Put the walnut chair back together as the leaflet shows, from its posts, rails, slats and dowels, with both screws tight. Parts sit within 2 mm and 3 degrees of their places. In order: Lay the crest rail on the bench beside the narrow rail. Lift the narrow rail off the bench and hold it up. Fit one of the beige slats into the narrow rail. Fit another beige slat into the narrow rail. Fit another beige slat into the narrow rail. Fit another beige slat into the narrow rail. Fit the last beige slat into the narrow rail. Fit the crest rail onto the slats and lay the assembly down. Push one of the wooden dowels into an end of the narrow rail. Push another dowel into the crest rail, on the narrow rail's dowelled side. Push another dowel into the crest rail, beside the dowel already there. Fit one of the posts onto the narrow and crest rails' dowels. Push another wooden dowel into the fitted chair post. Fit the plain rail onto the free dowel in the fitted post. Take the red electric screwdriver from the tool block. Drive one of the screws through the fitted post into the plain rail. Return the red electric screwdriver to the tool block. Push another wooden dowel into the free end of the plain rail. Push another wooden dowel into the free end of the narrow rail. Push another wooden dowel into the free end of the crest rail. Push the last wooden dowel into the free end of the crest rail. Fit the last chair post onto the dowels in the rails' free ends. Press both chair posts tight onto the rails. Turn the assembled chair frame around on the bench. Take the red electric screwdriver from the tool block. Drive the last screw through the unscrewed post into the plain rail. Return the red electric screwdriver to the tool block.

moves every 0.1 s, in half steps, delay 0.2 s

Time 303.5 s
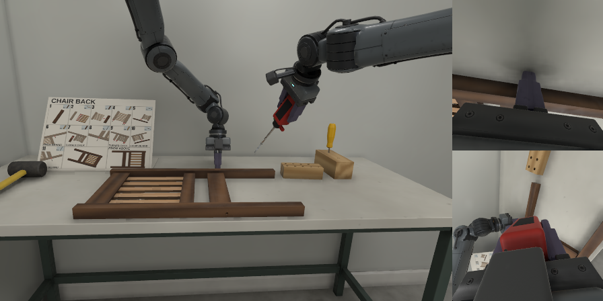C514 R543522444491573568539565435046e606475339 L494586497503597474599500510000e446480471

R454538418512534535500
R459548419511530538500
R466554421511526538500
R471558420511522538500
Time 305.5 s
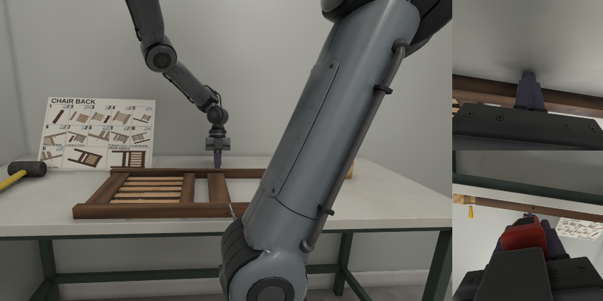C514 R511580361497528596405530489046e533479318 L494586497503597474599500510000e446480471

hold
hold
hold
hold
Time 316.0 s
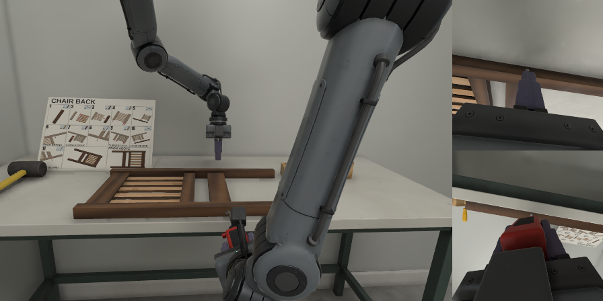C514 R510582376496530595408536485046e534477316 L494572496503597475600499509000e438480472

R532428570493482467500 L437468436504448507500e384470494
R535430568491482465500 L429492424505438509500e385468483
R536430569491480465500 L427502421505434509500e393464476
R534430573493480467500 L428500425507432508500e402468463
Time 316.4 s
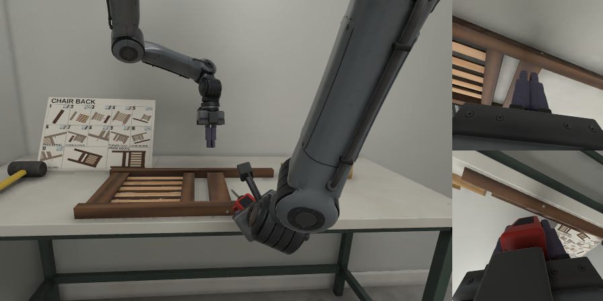C514 R517568391492538592422555470046e534465304 L486560488505598479594503535012e418473474

R534430573493482467500 L426500426507432508500
R534430571493482467500 L426502426507434508500
R534430571493482467500 L427500428508434509500e425474443
R536432572493482467500 L427500428506434510500
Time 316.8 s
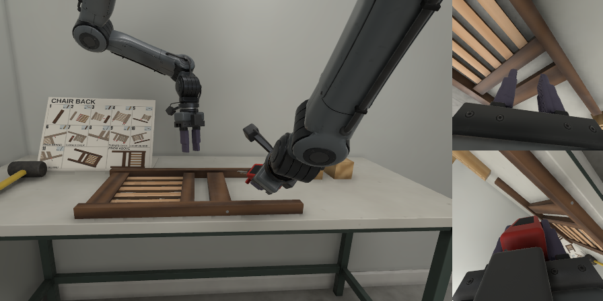C514 R524553406489548587444570455046e538460298 L469560471507599488564505577036e396466466

R537432571493482464500 L427502428508436509500
R536430572491480465500 L430500434508440509500
R536430572493480467500 L442500445505450506500
R538432572493480467500 L462500462504464505500
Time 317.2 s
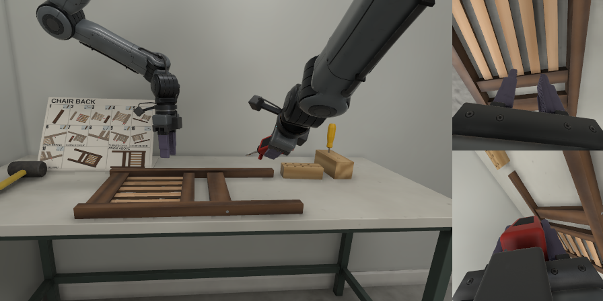C514 R532538422491556582471577444046e541461299 L453560455504600496519503598036e381459455

R541438573491480465500 L480500480503482503500
R547444576491476465500
R554458578490470467500
R561470577491468468500
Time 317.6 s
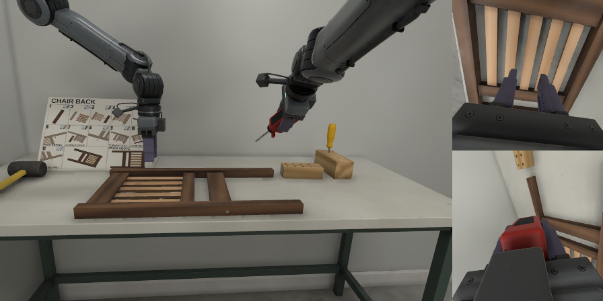C514 R541524438494564576501576436046e542471307 L444560446500600500491500600036e374453451

R565484576492466470500e627566607
R567498572491462471500e665546627
R577508568489462472500e658522638 L501500502
R581514567488462474500e620506640
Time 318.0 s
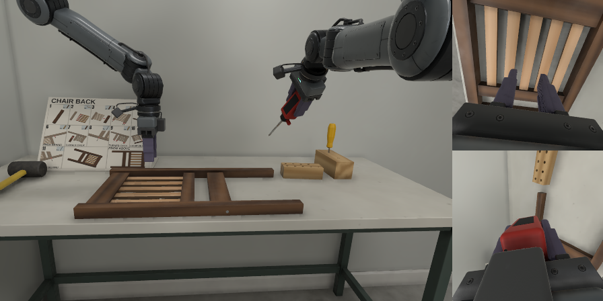C514 R553517454493571570535567435046e561487327 L444560446500600500491500600036e374453451

R577518565488462476500e587494631
R576518567488460476500
R579516567488460476500
R579514567488460474500
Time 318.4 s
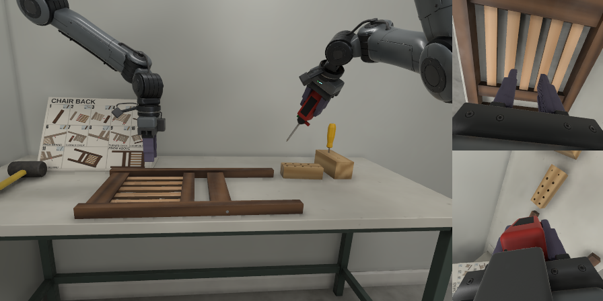C514 R570520470489579561566551445046e588490355 L444560446500600500491500600036e374453451

R577512568488460474500
R577514568489460475500
R578512570489462475500
R579512567491462474500
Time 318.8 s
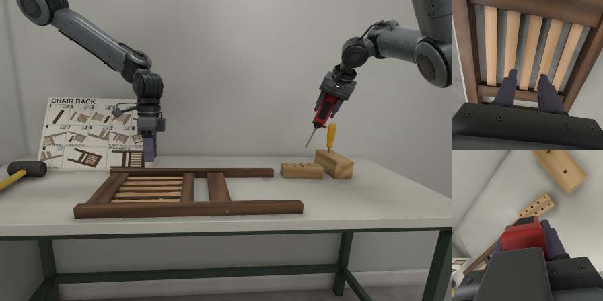C514 R587524484488586549588532465046e601483379 L444560446500600500491500600036e374453451

R577510568491460474500
R574512565489462475500
R563508554493470480500
R545504540495478485500
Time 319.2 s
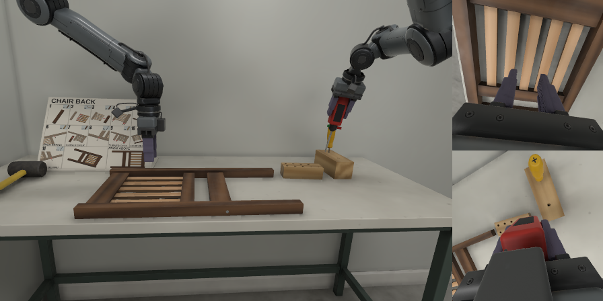C514 R604527499492592539599512493046e607472399 L444560446500600500491500600036e374453451

R524504519497490490500
hold
hold
hold
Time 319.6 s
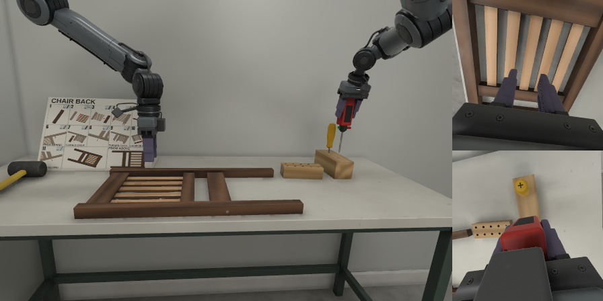C514 R615529508497594533600500510046e608463412 L444560446500600500491500600036e374453451

hold
hold
R500496500
R500496500500498500500
hold
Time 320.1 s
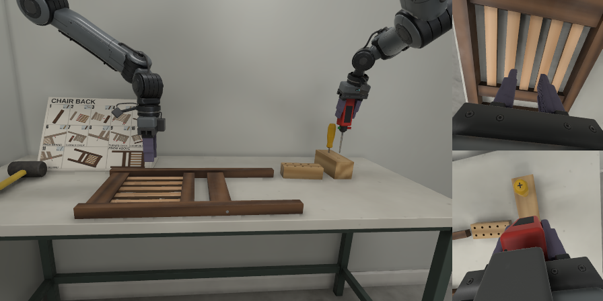C514 R615529508497594533600500509046e608463411 L444560446500600500491500600036e374453451

hold
hold
R497508500
R496520498501500502500
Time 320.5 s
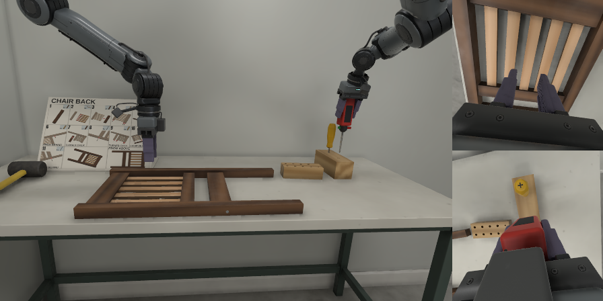C514 R615529508497594533599500510046e608463411 L444560446500600500491500600036e374453451

R497526497
R500524497
R500518500
R500514500
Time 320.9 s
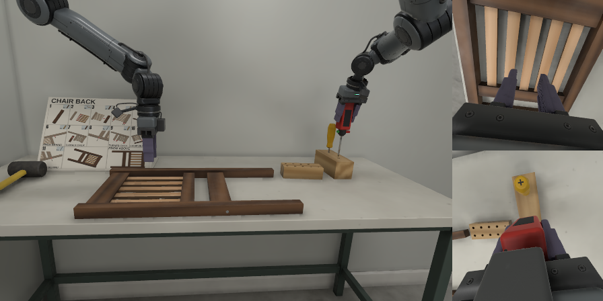C514 R614534508496594533599500510046e607464411 L444560446500600500491500600036e374453451

R501512502
R500514503
R500516503
R500522503
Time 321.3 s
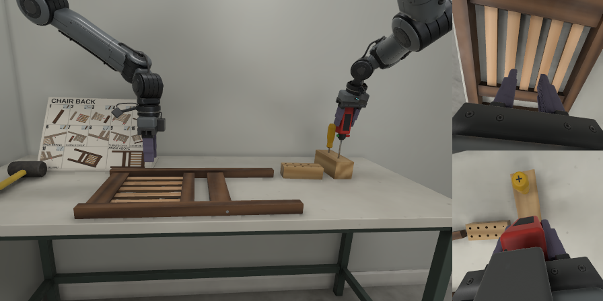C514 R614537507496594533599500510046e607465411 L444560446500600500491500600036e374453451

R500536503
R498546501
R498540501
R501528502500502500520
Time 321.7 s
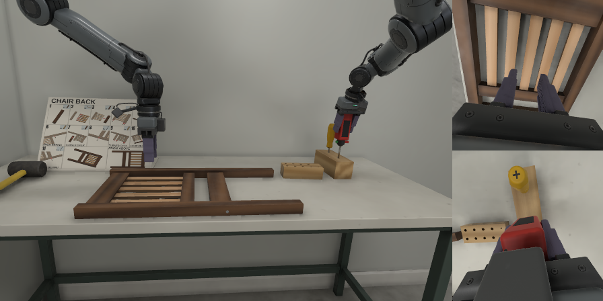C514 R614545508496594533599500510046e605466411 L444560446500600500491500600036e374453451

R501514502
hold
hold
hold
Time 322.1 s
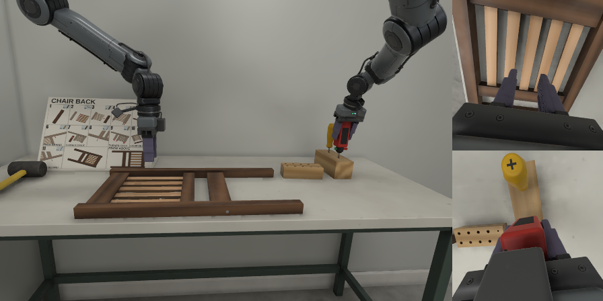C514 R614550508497594533600500509055e603467413 L444560446500600500491500600036e374453451

hold
hold
hold
hold
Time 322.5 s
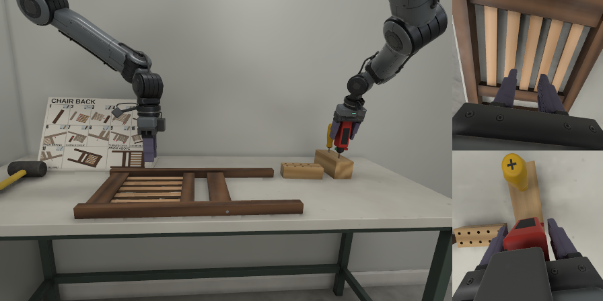C514 R614550508497594533600500509066e603467412 L444560446500600500491500600036e374453451

hold
R499502498
hold
hold
hold
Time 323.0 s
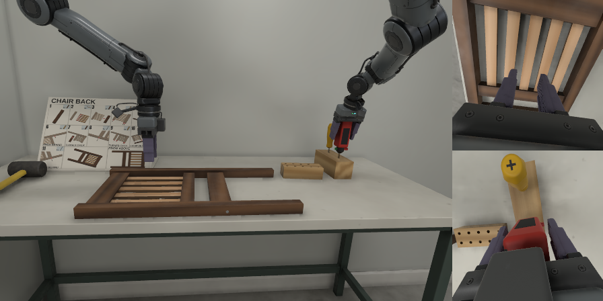C514 R614550508497594533600500509066e603467412 L444560446500600500491500600036e374453451

R501478492 L500522500
R501456483 L498546501500498500500
R505436475 L500566500
R503422473 L500576503500498500500
R503414473 L498578501
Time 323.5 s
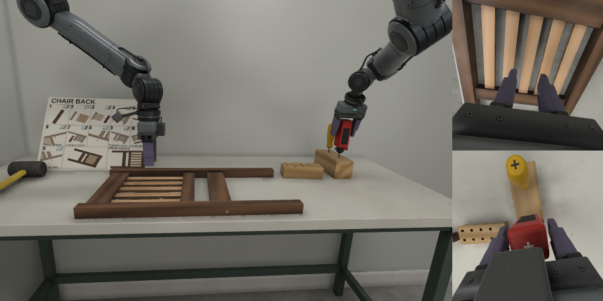C514 R614545506497594533600500509066e605468409 L444565446500600500490500600036e375456449

R504416470 L500570503
R504416470e533476483 L498552501
R503420473500498500500e542460485 L500536500
R503436479e541458489 L502518499
